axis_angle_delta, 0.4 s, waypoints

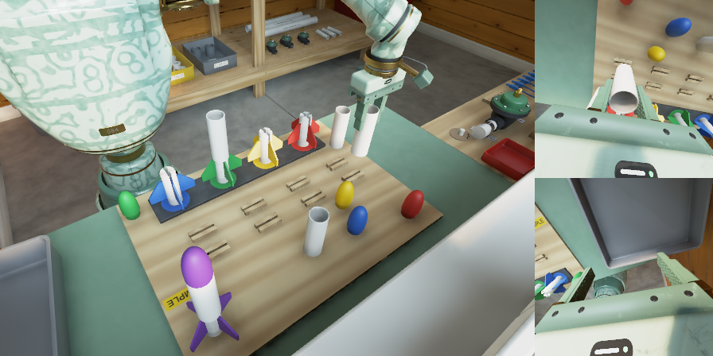R 478 -254 249, 0 0 -100, 0 -100 0, 110. L 467 526 197, 1 1 -100, 15 -99 -1, 39. Base. Camera 910 68 620, -63 30 -71, 43 90 1

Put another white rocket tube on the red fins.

right position: 0.0 0.0 0.0; rotation: -0.62 -0.79 -0.03 0.1
left position: -15.0 -5.0 5.3; rotation: -0.77 0.64 -0.01 1.2; gripper: 2.9
base: 0.0 0.0 0.0
